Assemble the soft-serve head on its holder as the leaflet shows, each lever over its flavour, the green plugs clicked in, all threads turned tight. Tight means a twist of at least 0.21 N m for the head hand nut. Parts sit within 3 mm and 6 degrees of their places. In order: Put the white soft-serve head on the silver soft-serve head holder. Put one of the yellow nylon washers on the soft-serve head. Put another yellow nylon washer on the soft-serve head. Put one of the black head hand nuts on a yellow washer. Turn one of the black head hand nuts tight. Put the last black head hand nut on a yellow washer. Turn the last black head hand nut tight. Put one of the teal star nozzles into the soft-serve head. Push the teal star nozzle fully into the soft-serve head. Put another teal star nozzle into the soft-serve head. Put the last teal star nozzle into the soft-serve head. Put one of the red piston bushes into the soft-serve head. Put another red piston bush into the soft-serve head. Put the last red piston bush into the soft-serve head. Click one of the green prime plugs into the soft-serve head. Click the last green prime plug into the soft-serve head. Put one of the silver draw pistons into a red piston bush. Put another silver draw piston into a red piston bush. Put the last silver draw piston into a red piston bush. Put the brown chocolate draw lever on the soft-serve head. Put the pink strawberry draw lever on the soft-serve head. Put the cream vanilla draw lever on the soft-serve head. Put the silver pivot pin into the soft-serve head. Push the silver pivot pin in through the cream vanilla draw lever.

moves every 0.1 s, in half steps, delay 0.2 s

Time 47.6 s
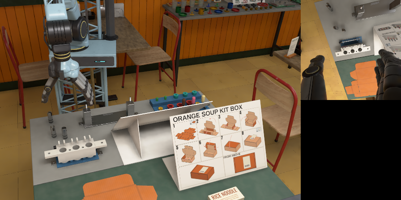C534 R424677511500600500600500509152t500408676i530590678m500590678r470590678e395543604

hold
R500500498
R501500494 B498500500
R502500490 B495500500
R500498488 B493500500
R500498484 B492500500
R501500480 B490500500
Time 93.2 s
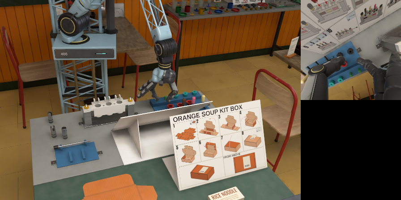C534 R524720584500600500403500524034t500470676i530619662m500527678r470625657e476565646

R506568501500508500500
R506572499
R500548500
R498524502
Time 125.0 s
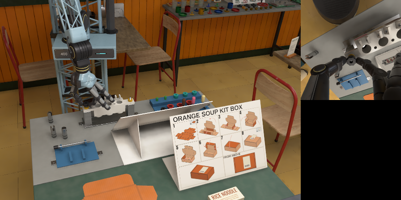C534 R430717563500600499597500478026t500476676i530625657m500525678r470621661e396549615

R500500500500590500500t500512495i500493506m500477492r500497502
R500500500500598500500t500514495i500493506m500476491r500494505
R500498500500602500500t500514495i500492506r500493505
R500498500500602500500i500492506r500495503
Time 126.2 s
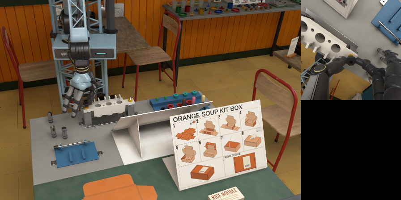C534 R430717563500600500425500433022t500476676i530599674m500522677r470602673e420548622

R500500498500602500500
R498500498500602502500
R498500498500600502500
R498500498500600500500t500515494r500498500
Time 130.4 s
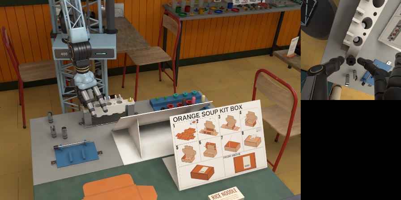C534 R430717563500600500579500439038t500468676i530624657m500529678r470623658e402548617

R500500500500436500500t500505500m500496500
R498500500500460500500t500504500m500496500
R500500500500490500500t500504500m500501500
R500500502500516500500t500504500m500501500
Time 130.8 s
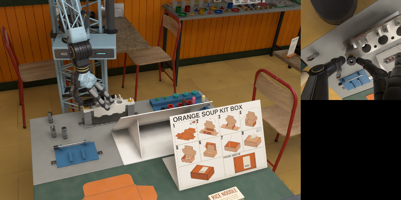C534 R430717563500600500599500484029t500473676i530624657m500525678r470623658e396549615

R500500502500546500500t500504500
R500500500500570500500t500499500
R500500498500588500500t500504499i500498501m500491498r500500499
R500500500500598500500t500510497i500493506m500483495r500497503
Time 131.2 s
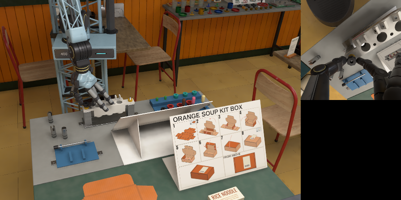C534 R429717563500600500590500456028t500476676i530624657m500527678r470623658e400549616

R502500500500602500500t500515494i500492506m500477491r500493506
R500500500500602500500i500492506m500479492r500492506
R500498500500602500500t500515494i500492506m500478492r500491507
R500498500500600500500t500515495i500492505r500493505
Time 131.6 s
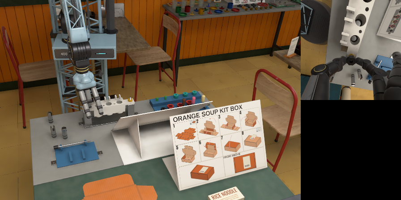C534 R429717563500600500535500406022t500477675i530616663m500522677r470617664e408548618

R500498498500600500500i500492505r500493504
R500498498500602500500i500492505m500479492r500496502
R500500498500602500500i500492504r500495503
R500500498500602500500i500492504r500493504
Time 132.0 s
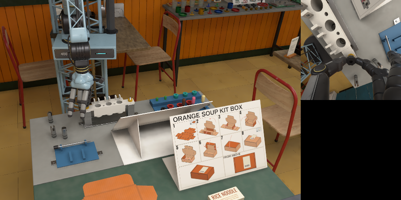C534 R429717563500600500460500408022t500476676i530607669m500521677r470607670e416548621

R500500498500602500500i500493504r500493504
R500500498500602500500e535502509
R498500498500602502500i500496503r500496502
R498500498500602502500i500496502
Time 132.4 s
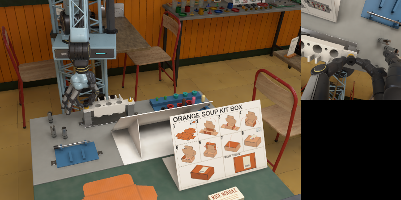C534 R430717563501600500407501463022t500476676i530599674m500522677r470601674e424548623

R498500498500602500500
R498500498500602500500r500498501
R496500497500594500500
R496500497500586502500
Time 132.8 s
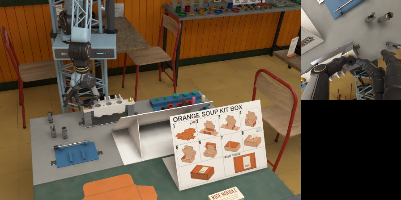C534 R430717563501600500407501538022t500476676i530595676m500521677r470598675e433550625

R496500497500566502500
R496500497500542500500
R496500499500520500500
hold
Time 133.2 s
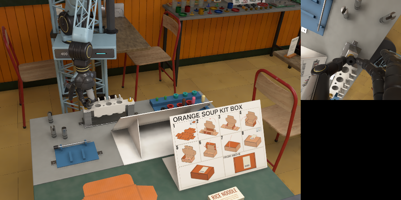C534 R430717563500600499437501578022t500477676i530595676m500522677r470597676e440551627

hold
R500500500500500500500
hold
hold
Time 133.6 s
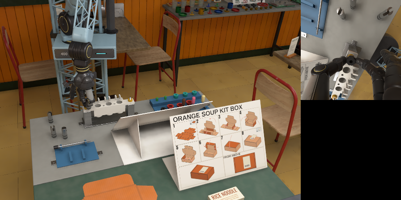C534 R430717563500600499440501580022t500477676i530595676m500522677r470597676e440551627

hold
Rm500481493r500499500
R496500499t500507498m500490497
R494500499t500499500m500499500r500501500
R494500499500492500500m500501500r500501500
R496500499500480500500
R498500500500458500500t500500499m500501500
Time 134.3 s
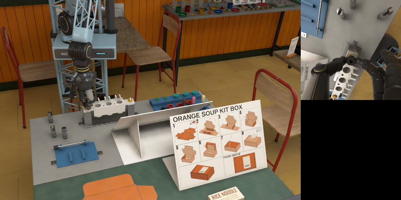C534 R430717563500600499439501579024t500475676i530595676m500523678r470597676e440551627

R498500500500434500500t500499500m500501500
R498500500500416500500t500495500i500504498m500505500r500503498
R500500502500404500500t500494500i500515492m500506500r500514491
R500500502500398500500t500494499i500520489m500504500r500520487
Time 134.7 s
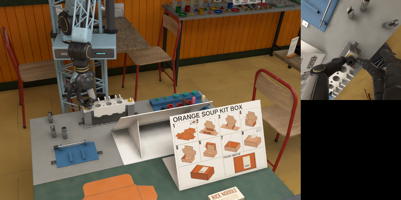C534 R429717563500600500414500551028t500473676i530595676m500525678r470597676e434550625

R500498500500398500500t500497499i500519488m500501500r500518488
R500498500500398500500t500499500i500515490r500513491
R500500500498398500500t500501500i500510492r500509493
R500500500498398500500i500507494
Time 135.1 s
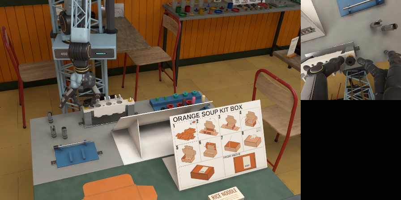C534 R430717563500600500402500478038t500468675i530615664m500529678r470617663e426549623

R500498500500398500500
R500498500500398500500
R498500500500400500500r500501499
R498500502500400500500
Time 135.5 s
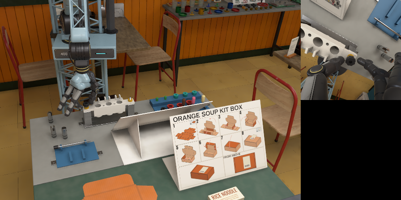C534 R430717563500600499446499416037t500468676i530624657m500529678r470624658e417548621

R500500500502398500500
R500500500502398500500
R500500500500400500500
R498500502500400500500
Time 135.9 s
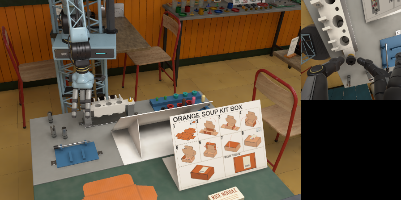C534 R430717563499600500520500402037t500468676i530624657m500529678r470625657e409548619

R498500500500398500500t500499500
R500500498500404500500t500503500m500497500
R500500500500412500500t500504500m500496500
R500500500500430500500m500496500
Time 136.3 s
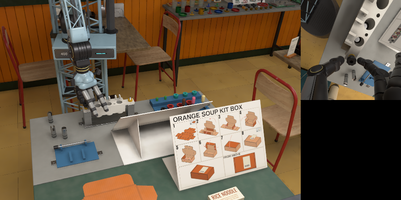C534 R430717563499600500583500444037t500468676i530624657m500529678r470625657e401549616

R500500500500454498500t500504500m500496500
R500500500500484498500t500504500m500496500
R500500502500512500500t500504500m500496500
R500500500500540500500t500504500m500501500
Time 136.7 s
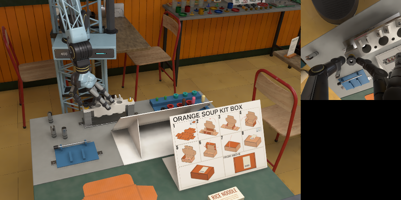C534 R430717563500600499599500485029t500473675i530624657m500525678r470625657e396549615

R500500500502566500500t500504501m500501500
R498500500502586500500t500502500m500495499
R500500500500596500500t500507497i500495504m500484495r500495505
R502500500500600500500t500512495i500493506m500475491r500493506
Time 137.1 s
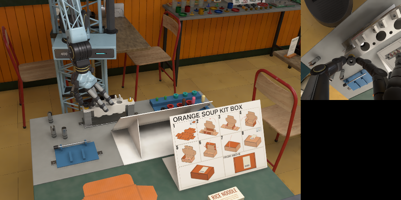C534 R429717563500600500587500451027t500476676i530624657m500526678r470625657e402549616

R500500500500602500500t500514494i500492506m500475490r500493506
R500500500500602500500t500515494i500492506r500492506
R500498500500602500500i500492506r500492506
R500498500500602500500i500492505r500492506
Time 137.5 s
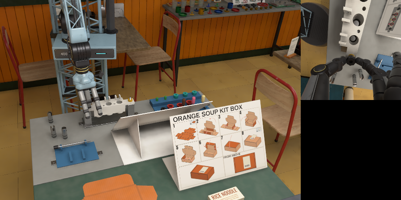C534 R430717563500600500530500404023t500476675i530617663m500523678r470618663e410548619

R500500500500602500500i500492505r500492505
R500500500500602500500i500492505r500492505
R500500498500602500500i500492505r500494504
R500500498500602502500i500492504m500477491r500493504
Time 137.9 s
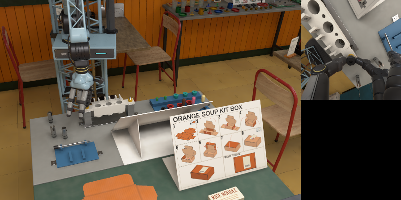C534 R430718563501600500454500411023t500476675i530607669m500522678r470608670e418548621

R498500498500600502500i500491504r500495502
R498500498500600500500i500493503r500498501e533504509
R498500498500602500500r500497501
R498500498500602500500r500496502
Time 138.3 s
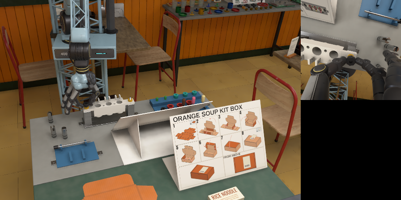C534 R430718563500600500405500467023t500476675i530597675m500522678r470600674e427549623

R498500498500602500500
R498500498500598500500
R498500498502590500500
R498500498500568500500
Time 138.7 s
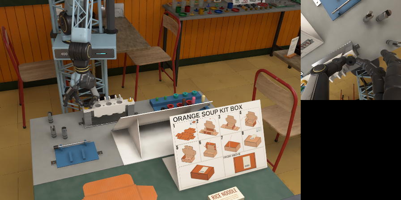C534 R430718563500600500410500543023t500476675i530595676m500522677r470597676e435550625

R498500498500544500500
R496500499500524500500
hold
hold
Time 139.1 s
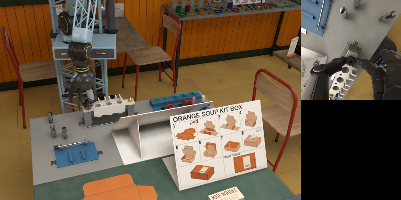C534 R430717563501600500438501578023t500476675i530595676m500522678r470597676e440552626

R498500500500500500500
hold
hold
hold
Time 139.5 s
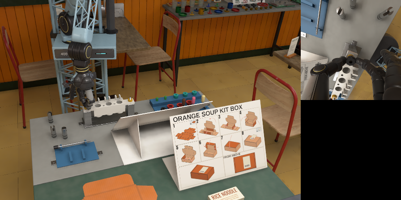C534 R430717563501600500440500580023t500476675i530595676m500522678r470597676e440552627

R500500500500500500500
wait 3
R498500500t500514495m500480493r500499500
R496500497500496500500t500506498m500491497
R496500497500486502500t500499500m500500501r500501500
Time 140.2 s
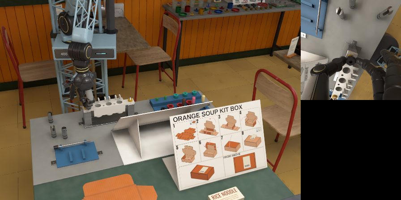C534 R430718563500600500440500580023t500476675i530595676m500522678r470596676e440552627

R496500499500472502500m500501500r500501500
R498500500500448500500t500499500
R498500500500426500500t500499500m500501499
R500500502500410500500t500498500i500502499m500502500r500502499
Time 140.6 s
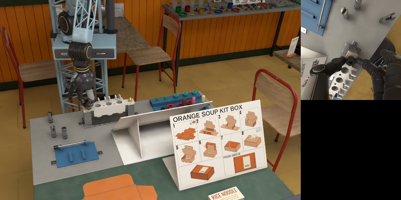C534 R430717563500600500424500565026t500474675i530595676m500523678r470597676e438551626

R500500502500402500500t500495500i500507497m500505500r500506497
R500498500500398500500t500495500i500518490r500515491
R500498500500398498500i500520488r500520487
R500500500500398498500t500498500i500519487r500519487
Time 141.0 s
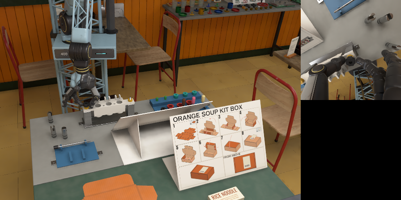C534 R430718563499600500400499499034t500470676i530602672m500527678r470603673e430549624

R498500500500398500500i500513491r500513490
R500498500498398500500i500508494r500507494
R500498502500398500500i500504497r500503497
R498500502500398500500i500501499r500505496
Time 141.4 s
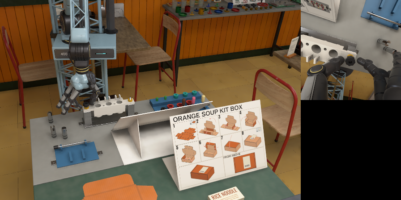C534 R430718563500600499429499429037t500468676i530623658m500529678r470621660e421548622

R500500500500400500500t500501500i500503497
R500500500500400500500i500502498
R500500500500398500500i500503497r500501499
R498500500502398500500
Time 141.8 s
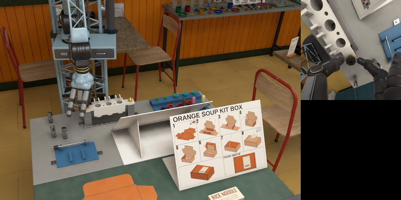C534 R430717563499600499499499400037t500469676i530623659m500529678r470625657e413548620

R498500500502398500500
R500500500500400498500
R500500500500400498500t500501500i500502498m500498500
R498498500500406500500t500505500m500495500
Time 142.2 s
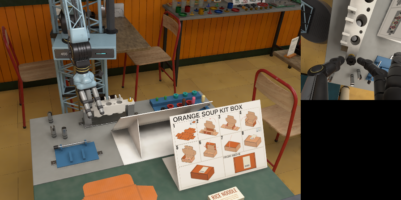C534 R430718563500600500569500428036t500469676i530622659m500529678r470625657e404548617

R500500500500418500500
R500500500500442500500m500495500
R500500500500464500500t500504500m500501500
R500500500500484500500t500504500m500501500
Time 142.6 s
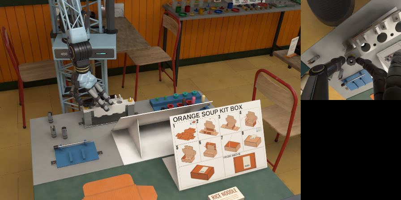C534 R430717563500600500598500480029t500473676i530621660m500525678r470625657e397549615

R500500502500496500500t500504500
Rt500503499m500493498r500499501
R500500500t500510496i500499500m500480493r500495504
R500500500500502500500i500495504r500493506
R500500500500512500500i500492506m500485495r500493506
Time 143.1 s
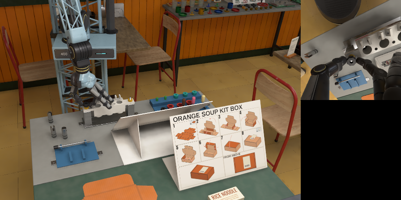C534 R430717563500600500599500487025t500476676i530621660m500525678r470625657e397549615

R498500500500526500500t500510497i500494505m500484495r500492506
R500500500500546500500i500496503m500483494r500492506
R500500500500562500500t500512496i500499501m500479493r500492506
R500500500500570500500t500515495m500476491r500492505
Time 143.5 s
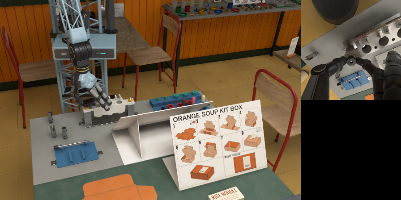C534 R430718563500600500597500474023t500477675i530610669m500523678r470615665e399549616

R500498500500570500500t500517493i500498501m500473489r500492505
R500498500500570500500t500519492m500470487r500493504
R498500498500570500500t500521491i500499501m500467485r500493504
R498500498500570500500i500496502
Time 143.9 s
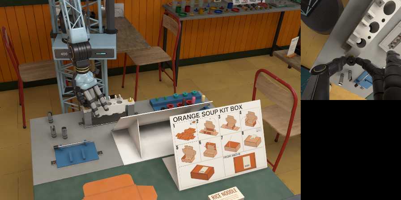C534 R430718563500600500571500429022t500477675i530608670m500523677r470606671e405548617

R498498498500570500500r500495502
R498498498500570500500i500498501
R498500498500570500500i500496502r500497501
R498500498500570500500i500496502r500496501
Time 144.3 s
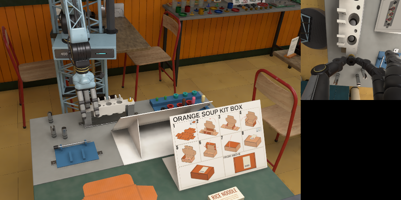C534 R430718563500600500525500403022t500477675i530604672m500522677r470599675e411548619

R498498498500570500500
R498500498500568500500i500497501r500498501
R498500498500568500500i500497501
R498500500500570500500i500497501
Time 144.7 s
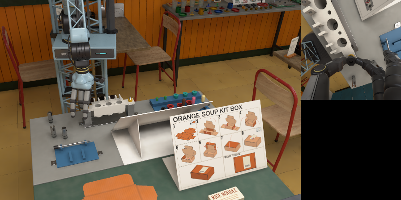C534 R430718563500600500473500404022t500477675i530600674m500522677r470594676e416548620

R498500500500570500500i500496502m500469486
R498500500500570500500
R498500500500570500500
R498500500502570500500
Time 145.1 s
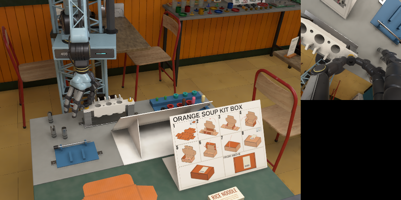C534 R430718563500600500428500431022t500477675i530596676m500522677r470595676e422548622

R498500500502570500500
R498500500500570500500
R496500499500570500500
R496500499500570500500
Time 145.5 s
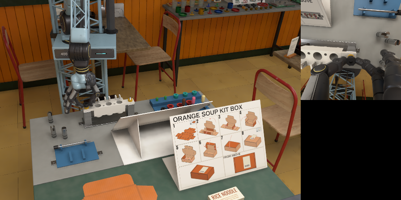C534 R430718563500600500403500477022t500477675i530595677m500522677r470594676e428549623

R498500500500570500500
R498500500500570500500
R498500500502570500500
R498500500502568500500e526506504
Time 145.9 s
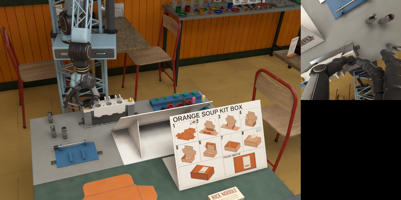C534 R430718563500600499404501530022t500477675i530595677m500522677r470594676e434550625

R498500500500566500500
R498500500500552500500
R498500500500534500500
R498500500500516500500
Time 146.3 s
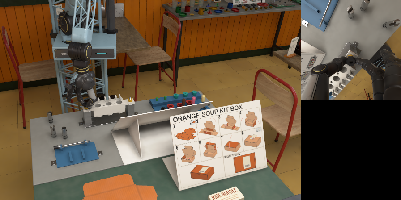C534 R430718563500600500431501572022t500477675i530595677m500522677r470594676e440551626

hold
R498500500500500500500
hold
Rt500517493m500476490
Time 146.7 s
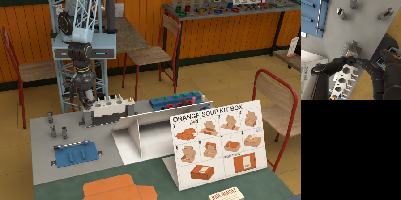C534 R430718563500600500439500579022t500477675i530595677m500522677r470594676e441552626

R498500500500500500500t500506498m500491497
Rt500499500m500500501
R498500500500488500500m500501500
R498500500500472500500t500499500
R498502500500448500500m500500499
R498500502500428500500t500497500m500502500
